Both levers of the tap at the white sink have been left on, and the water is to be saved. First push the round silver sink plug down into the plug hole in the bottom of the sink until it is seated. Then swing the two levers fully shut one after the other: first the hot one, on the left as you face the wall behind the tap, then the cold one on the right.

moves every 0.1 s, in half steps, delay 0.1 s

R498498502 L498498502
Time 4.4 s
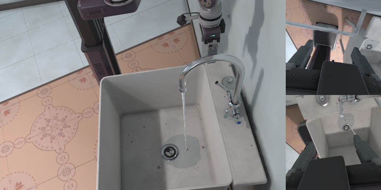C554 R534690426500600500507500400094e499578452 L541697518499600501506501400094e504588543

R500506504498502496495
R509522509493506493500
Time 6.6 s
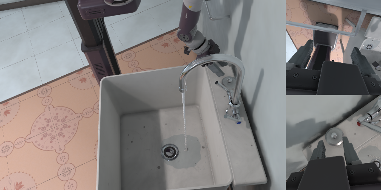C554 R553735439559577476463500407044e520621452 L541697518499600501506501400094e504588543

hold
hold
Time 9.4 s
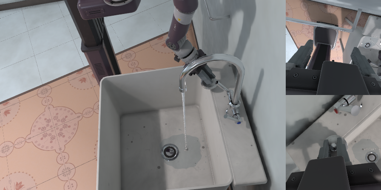C554 R535742429555577467449500414019e512629440 L541687518499600501506501400094e500582545

R412546455498522500500
R416556459500522500500 L496498502
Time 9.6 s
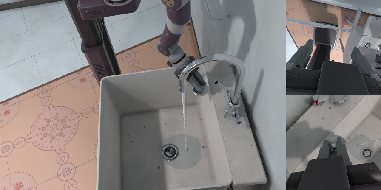C554 R526747423552577463442500419019e506636433 L542687518499600501506501400094e500582545

R422564460500522500500
R426570460498520500500
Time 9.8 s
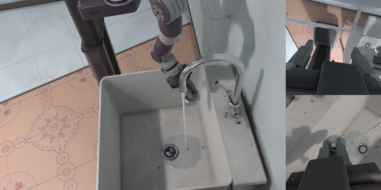C554 R517755419550577459436501423019e499644428 L541687518499600501506501400094e500582545

R431574462498520502500
R437578463500522502500
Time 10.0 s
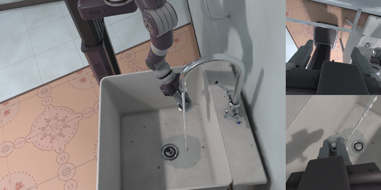C554 R510763414546576455430500428019e492652425 L541687518499600501506501400094e500582545

R441582463500522500500
R445584463500520500500
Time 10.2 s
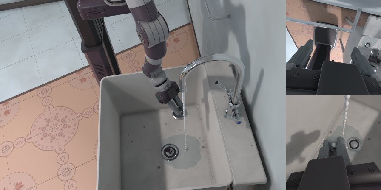C554 R503773410543576452425500434019e485661424 L541687518499600501506501400094e500582545

R448584460500520502500
R454584456500520502500
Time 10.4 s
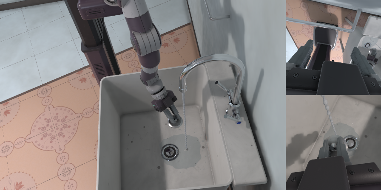C554 R498782405539576449420500440019e479670424 L541687518499600501506501400094e500582545

R462582453500520502500
R468576453500518502500
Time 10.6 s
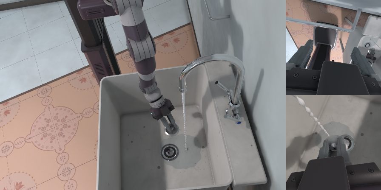C554 R494792400535576446416500446019e474679427 L541687518499600501506501400094e500582545

R475558462500514500500
R482538475500510500500
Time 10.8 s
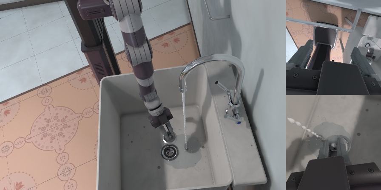C554 R491799395532576444413500450019e471686429 L541687518499600501506501400094e500582545

R489516489500506502500
R496502496
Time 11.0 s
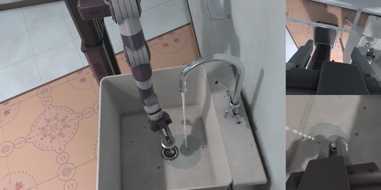C554 R490802394531577444412500452019e471688431 L541687518499600501506501400094e500582545

R500498500
hold
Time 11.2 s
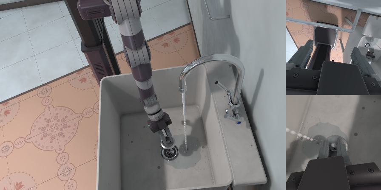C554 R490802394530577444412500453019e471688431 L541687518499600501506501400094e500582545

hold
hold
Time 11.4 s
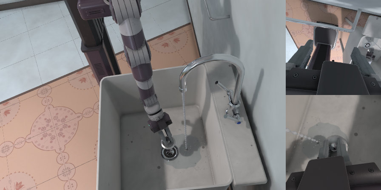C554 R490802394530577444412500453019e471688431 L541687518499600501506501400094e500582545

L496498504
hold
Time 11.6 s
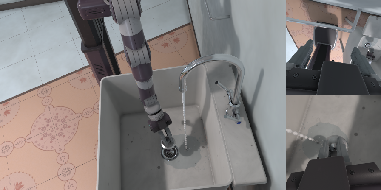C554 R490802394530577444412500453019e471688431 L541687518499600501506501400094e500582545

hold
hold
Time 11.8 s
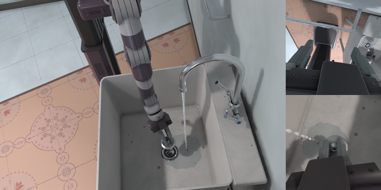C554 R490802394530577444412500453019e471688431 L541687518499600501506501400094e500582545

R498502502 L498502502
R498516502e500518498 L498514502e500516500
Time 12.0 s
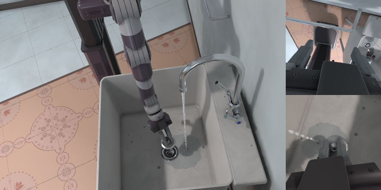C554 R490802394530577444412500453019e471688431 L541687518499600501506501400094e500582545

R498532500e500534498 L498532502e500534500
R500542500e500546502 L496544502e500544498
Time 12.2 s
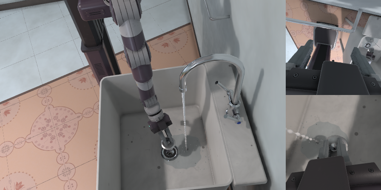C554 R490806394530577444412500453019e471692431 L541691518499600501506501400094e500586545

R500546500e499550506 L498546502e502544498
R498542502e498546502 L498544502e502544498
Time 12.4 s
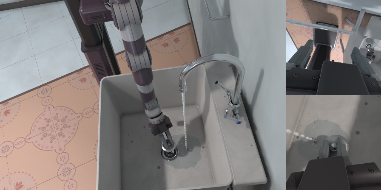C554 R490812393530577444412500453019e471698432 L541697518499600501506501400094e500591545

R498534502e502536496 L498536502e498540500
R500520500e503522490 L498520502e494530503
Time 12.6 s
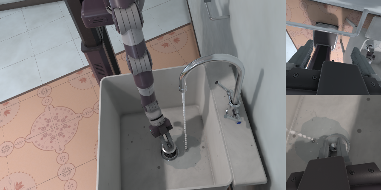C554 R490816393530577443412500453019e471702431 L541701518499600501506501400094e500595545

hold
R498496502
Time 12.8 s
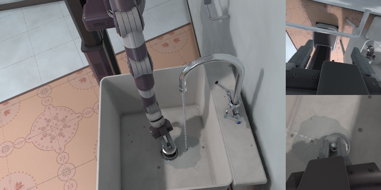C554 R490817394530577444412500453019e471703430 L541702518499600501506501400094e500597546

hold
hold
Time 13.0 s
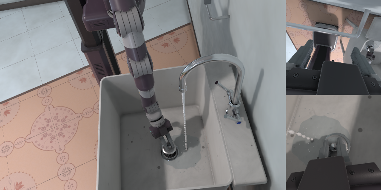C554 R490817394530577444412500453019e471703430 L541702518499600501506501400094e500597546

hold
R500520496
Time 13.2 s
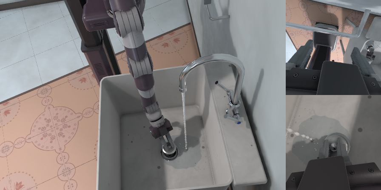C554 R490817394530577444412500453019e471703430 L541702518499600501506501400094e500597545

R499538494
R498538498
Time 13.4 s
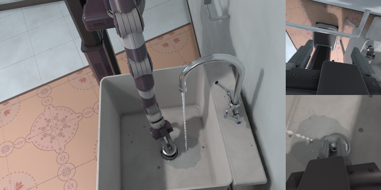C554 R490821393530577444412500452019e470708434 L541702518499600501506501400094e500597545

R498528500
R498524502
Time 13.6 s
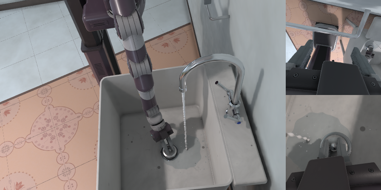C554 R490825392530577444412500452019e469712437 L541702518499600501506501400094e500597545

R498518502
R498510502
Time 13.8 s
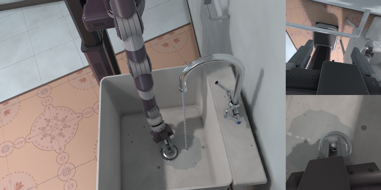C554 R490826392531576443412500452019e468714439 L541702519499600501506501400094e500597545

hold
R498506502
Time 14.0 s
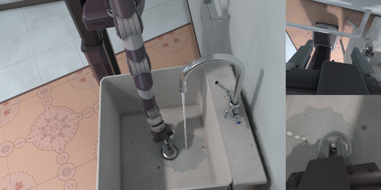C554 R490826392531576443412500452019e468714440 L541702519499600501506501400094e500597545

R498500504502502500523
hold
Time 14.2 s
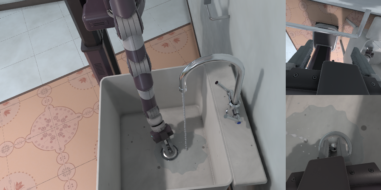C554 R490826392530576443412500453031e468714439 L541702518499600501506501400094e500597545

hold
hold
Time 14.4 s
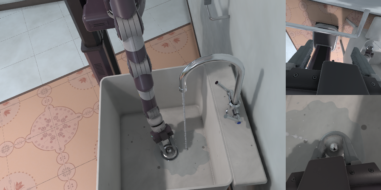C554 R490826392530577443412500453042e468714439 L541702518499600501506501400094e500597545

hold
hold
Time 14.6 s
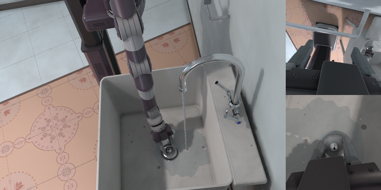C554 R490826393530577443412500453042e468714439 L541702518499600501506501400094e500597545

R500498500
hold
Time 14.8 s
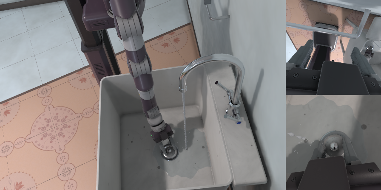C554 R490826392530577443412500453042e469714439 L541702518499600501506501400094e500597545

hold
hold
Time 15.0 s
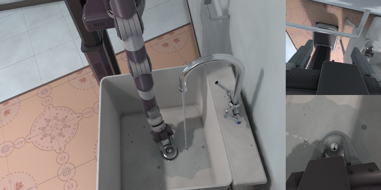C554 R490826392530577443412500453042e469714439 L541702518499600501506501400094e500597545

R493480515500498500500
R490458527500496500491
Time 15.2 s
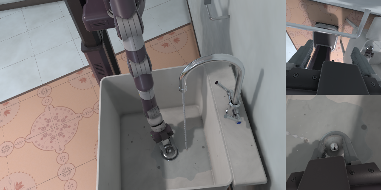C554 R489825394530577444412500453042e469712437 L541702518499600501506501400094e500597545

R503432530498496496500
R519414533497492494483
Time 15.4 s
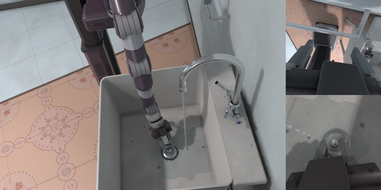C554 R489818397532576444413501451033e470704432 L541702518499600501506501400094e500597545

R535406529497490494500
R546404524497490492490
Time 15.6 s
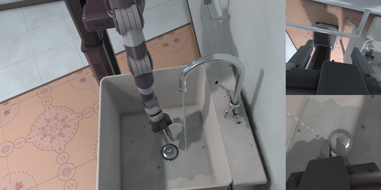C554 R493807401535575444414502448016e474695427 L541702518499600501506501400094e500597545

R552404520495488492500
R554408520493488491495
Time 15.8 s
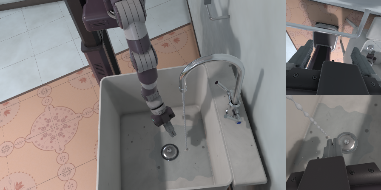C554 R498797403539574445417503445003e479686425 L541702518499600501506501400094e500597545

R556408519493490491500
R556408517493490491500
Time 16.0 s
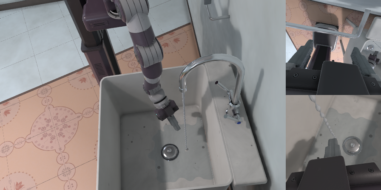C554 R505787405543571445419504442000e485678425 L541702518499600501506501400094e500597545

R557406515491490489500
R559406513489492489500
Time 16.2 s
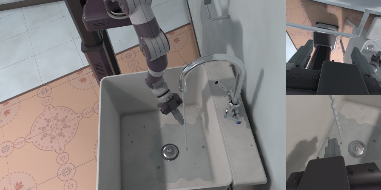C554 R511777407548568444421505439000e490670426 L541702518499600501506501400094e500597545

R559404513487492489500
R557404513487494489500
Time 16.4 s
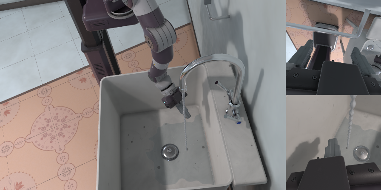C554 R517767408552564443423505436000e496663429 L541702518499600501506501400094e500597545

R557404513487496489500
R557406513487496489500
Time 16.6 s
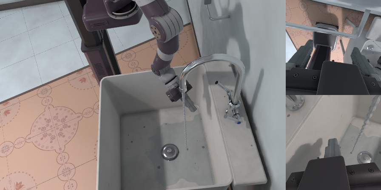C554 R523756410555560441424505435000e502655433 L541702518499600501506501400094e500597545

R557408513487496489500
R553414512487496489500
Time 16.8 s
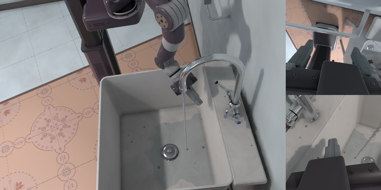C554 R530747411557555439425505434000e506647437 L541702518499600501506501400094e500597545

R543432510489498491500
R531456507491500493500
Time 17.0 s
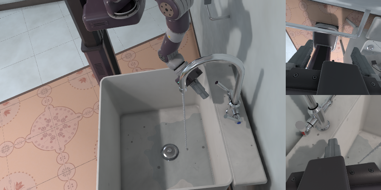C554 R535739412559551438426504433000e509642441 L541702518499600501506501400094e500597545

R518476504
hold
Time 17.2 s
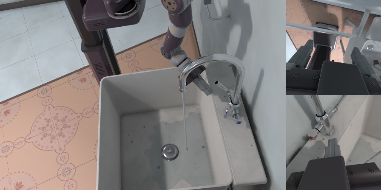C554 R537736413560549437426504433000e510640443 L541702518499600501506501400094e500597545

R498496500
hold
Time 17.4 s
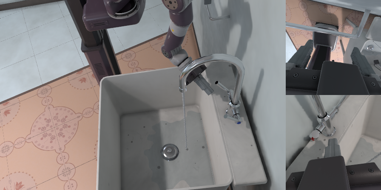C554 R537736413560548437426504433000e510640443 L541702518499600501506501400094e500597545

hold
hold
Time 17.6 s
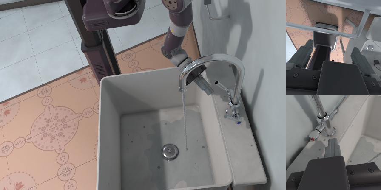C554 R537736413560548437426504433000e510640443 L541702518499600501506501400094e500597545

hold
R510486505498500500500
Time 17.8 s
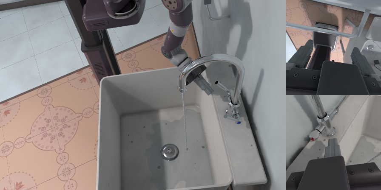C554 R537736413560548437426504433000e510640443 L541702518499600501506501400094e500597545

R525472508496502498500
R531466507
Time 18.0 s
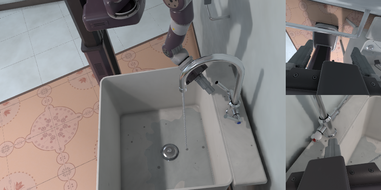C554 R540734413560547436426504433000e512638446 L541702518499600501506501400094e500597545

R535466505496504498500
R536470501
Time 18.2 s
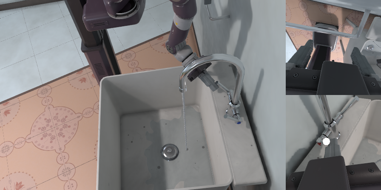C554 R543730414559546434425503434000e514635449 L541702518499600501506501400094e500597545

R542474500498502498500
R542480500
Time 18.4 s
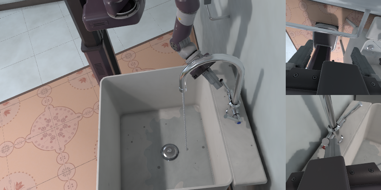C554 R548728414559546433424503435000e515632451 L541702518499600501506501400094e500597545

R538486501498500498500
R530490499496500498500
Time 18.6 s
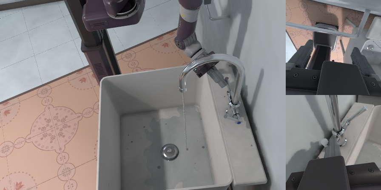C554 R552727414559545433424503435000e517631453 L541702518499600501506501400094e500597545

R524494502
R516494501
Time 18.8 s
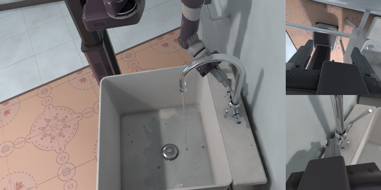C554 R554726414558545432423502436000e518631454 L541702518499600501506501400094e500597545

R510494501
hold
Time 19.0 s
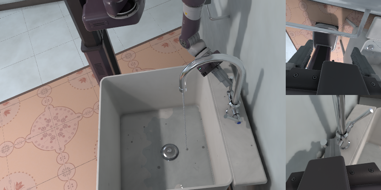C554 R554726414558545432423502436000e518631454 L541702518499600501506501400094e500597545

hold
hold
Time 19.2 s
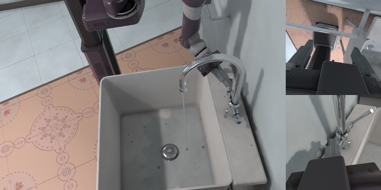C554 R554726414558545432423502436000e518631455 L541702518499600501506501400094e500597545

R484494497496506496500
R459496491494514497500
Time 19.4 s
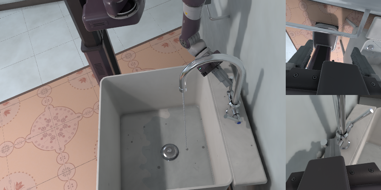C554 R553726413557544431422502437000e518631455 L541702518499600501506501400094e500597545

R441512467492520501500
R436524435490526501500
